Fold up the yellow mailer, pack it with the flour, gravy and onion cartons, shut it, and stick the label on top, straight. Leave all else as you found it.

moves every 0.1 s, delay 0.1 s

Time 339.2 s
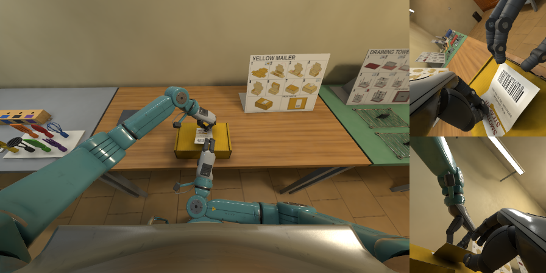C555 R500618322503537593532412534027t516525624i521567625m504566625e561608257 L501625349501599515400501500000t511456620i522458623m502450624e429581293 E500555

R500500490t499502500 Lt500503501
R500500490
R500500490
R500501494 Lt500503501i505490503
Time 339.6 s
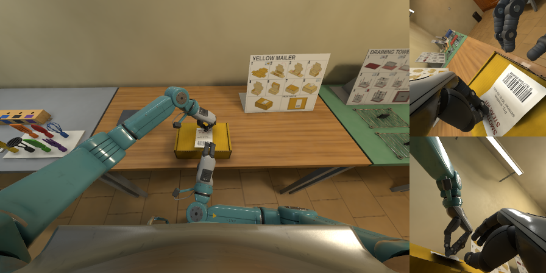C555 R500618317503537593532412534025t515527624i521567625m504566625e561609254 L501625349501599515400501500000t511457620i522458623m502450624e429581292 E500555

hold
Lm499496503
hold
Lt499503500i505489503
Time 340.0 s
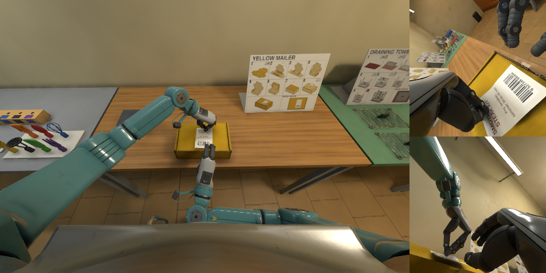C555 R500618316503537593532412534025t515527624i521567625m504566625e562609253 L501625349501599515400501500000t511457620i522458623m502450624e429581292 E500555

hold
R499500502
R499501503
hold
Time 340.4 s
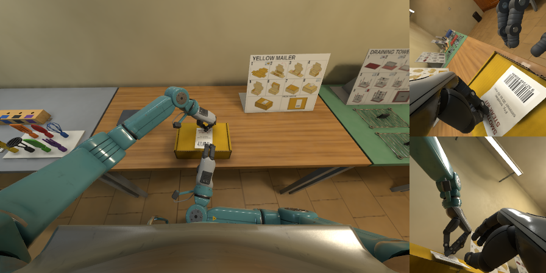C555 R500618316503537593532412534025t515527624i521567625m504566625e561609253 L501625349501599515400501500000t511457619i522458623m502450624e429581292 E500555

hold
R500500501
hold
R510497499t500494500i500506500m500506500 L496508500
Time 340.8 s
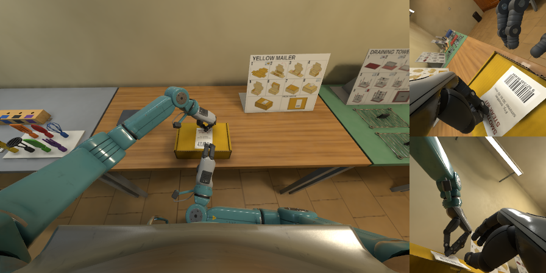C555 R499618316503537593532412534025t515527624i521567625m504566625e561609253 L501625349501599515400501500000t511458619i523458623m502450624e429581292 E500555

R527492496t500488500i500511500m500512500 L496503500
R541488496t500484500i500516500m500516500e542498488 L496499492
R546486498t500487500m500512500 L496498479t501496499i502497501m500501500e482505493
R545485501 L497502476t503483495i499507497m501506497
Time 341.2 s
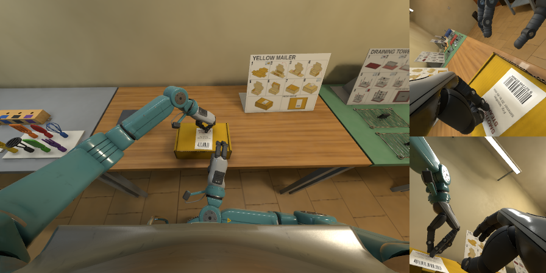C555 R512614314502538593532412535051t515514624i521580626m504580625e571609250 L500624346500599514400500500000t510459620i525452625m502447627e428581291 E500555

R544486506 L498508487t505473489i497514492m502511494
R544487510m500501500 L500511497i497511494
R545487511 Lt503486494i500505497m502506497
R544487510e540477501 L499505499t503494497i505501500m502504499
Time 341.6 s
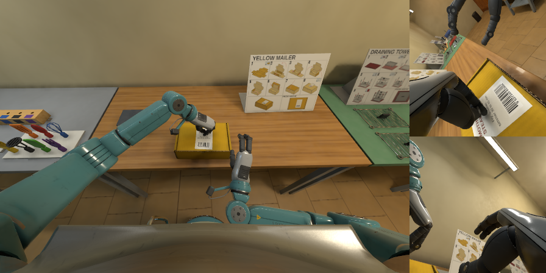C555 R533607318502537593532412535060t515509624i521584626m504584625e595601249 L499625342501599515400501500000t510451619i519458622m501448624e424583289 E500555

R544487511 L499499499t501502500i506495502m502502500
R535489509 L499496491t499508503i503491504m501500502
R517495504 L500497478t498508502m501500501
R503499500 L500502476
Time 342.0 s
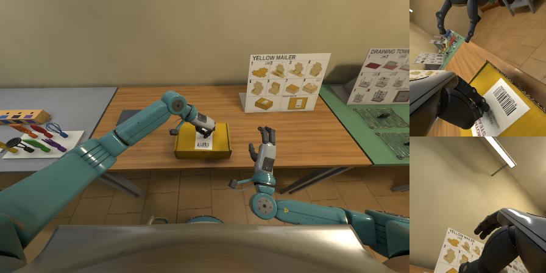C555 R547603321502537593532412535060t515509624i521584626m504584625e606594248 L499624339500599514400500500000t513453620i525452625m502448626e423583289 E500555

L499510486t499503501i499500500
L500512496t500491496i497508497m500504497
Lt502479490i496514493m501508495
L497507500t502477489i497513493m501509495
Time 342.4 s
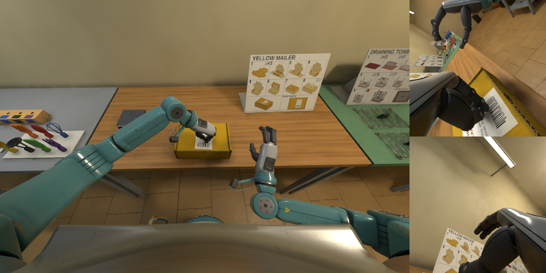C555 R547603321503537593532412534060t515509624i521584626m504584625e606593249 L500625334501599514400501500000t511454619i521456623m502449625e420585286 E500555

L496500502t502487494i501506497m501506497
L496497495t503495498i505500501m501504499
L498497482t501503501i505495503m502502501
L500502478t500506502i501493503m501501501
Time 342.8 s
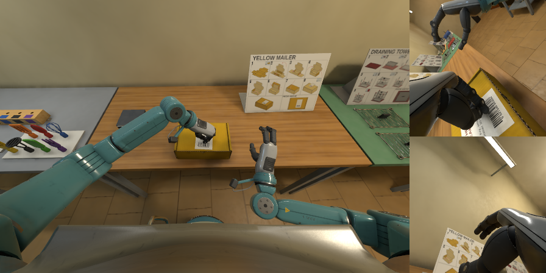C555 R547603321503537593532412535060t515509624i521584626m504584625e606593248 L499624330500599514400500500000t511453619i524455624m502448626e418586284 E500555

L500509488m501501500
L500512497
hold
Lt499501500
